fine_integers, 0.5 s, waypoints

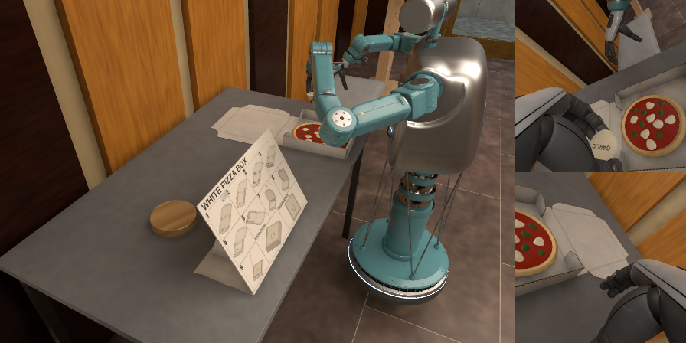R 453 -219 133, 0 0 -100, 90 43 0, 96, tips 15 -12 123, 22 106 124, 4 106 126. L 441 157 263, 0 1 -100, -49 87 1, 32, tips 16 -24 124, 21 -71 125, 4 -72 125. Base. Camera 86 1453 885, 34 -73 -59, -91 -40 -2
45305,-21852,13284,16815,26502,13,9600,1504,-1248,12264,2166,10621,12390,361,10635,12557,44147,15713,26294,-7863,30367,113,3209,1557,-2422,12386,2125,-7068,12513,407,-7193,12457,0,0,0

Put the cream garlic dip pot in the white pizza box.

45299,-21854,13278,16815,26502,20,9600,1517,-1290,12275,2164,10650,12456,365,10630,12562,37520,1975,14845,-2983,31240,13,1754,1678,-3435,12181,2081,-6193,12323,421,-7011,12371,0,1,-1
